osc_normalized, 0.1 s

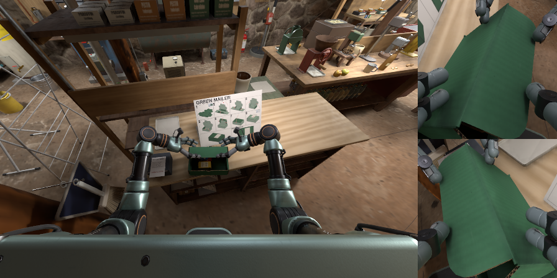R 498 -60 1037, 6 82 -57, 93 -25 -27, 74, tips 0 -46 146, 12 44 146, -12 45 147. L 496 63 1036, 7 -82 -57, -93 -27 27, 75, tips 0 47 146, 12 -45 147, -12 -46 147. Base. Head 0 53. Camera 127 0 1618, 60 0 -80, 0 -100 0

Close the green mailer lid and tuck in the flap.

[0.000, 0.000, 0.000, 0.000, 0.000, 0.000, -0.17, 0.000, 0.000, 0.000, 0.000, 0.000, 0.000, 0.000, 0.000, 0.000, 0.000, 0.000, 0.000, 0.000, 0.000, 0.000, -0.18, 0.000, 0.000, 0.000, 0.000, 0.000, 0.000, 0.000, 0.000, 0.000, 0.000, 0.000, 0.000, 0.000, 0.000]
